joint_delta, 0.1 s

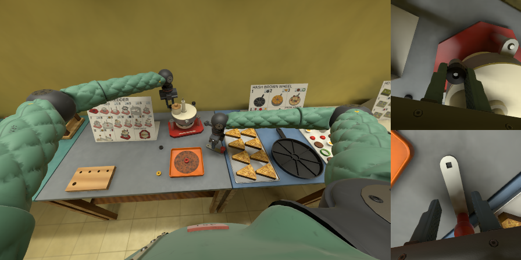R joints 64 59 -91 123 -115 78 21, 585 -262 59, 0 0 -100, 71 -71 0, 45. L joints 83 17 -95 74 -95 81 -122, 902 -32 171, 0 0 -100, 1 -100 0, 26. Torso joints 781. Base. Head -14 47. Camera 142 -23 738, 65 -16 -74, -24 -97 0

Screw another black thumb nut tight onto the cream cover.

L503499495498505498229515 B500500500
